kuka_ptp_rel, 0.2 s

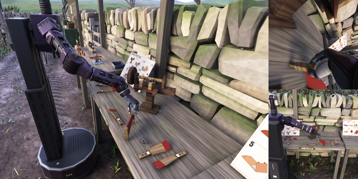R joints 33 57 -57 66 21 -51 55, 473 -513 93, -18 -33 -93, 87 -49 0, 12, tips 13 27 105, 19 53 105, 5 52 105, -8 33 51, -18 33 46. Torso joints 809. Base. Camera 225 -1210 617, 31 84 -44, 94 -33 3

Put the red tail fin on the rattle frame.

PTP_REL {A1 0.14, A2 0.78, A3 0.17, A4 1.49, A5 0.41, A6 -0.98, A7 -0.12}
GRIP(0.0)
SET_ring({ring_x 0.1, ring_y -0.1, ring_z -1.1})
SET_little({little_x 0.0, little_y 0.0, little_z -0.9})
